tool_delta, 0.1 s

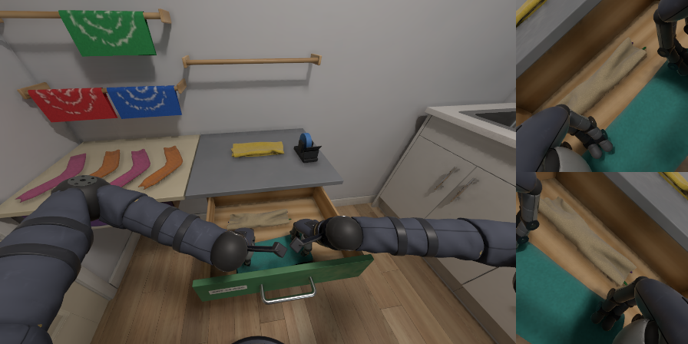R 136 540 282, -2 99 -10, -30 9 95, 27, tips 15 25 124, 24 67 126, 6 67 125, -10 40 66, -21 39 60. L -28 538 254, 5 99 -9, -4 -9 -100, 28, tips 15 -25 125, 24 -67 126, 6 -68 126, -10 -41 66, -22 -39 59. Base. Head 0 39. Camera 1255, 0 63 78, 100 0 0

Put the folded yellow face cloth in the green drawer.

R499510498502501500494t500503500i500496500m500496500r500500500l500500500 L499495499498500500495t500497500i500503500m500503500r500500500l500500500 B500500500 E500500
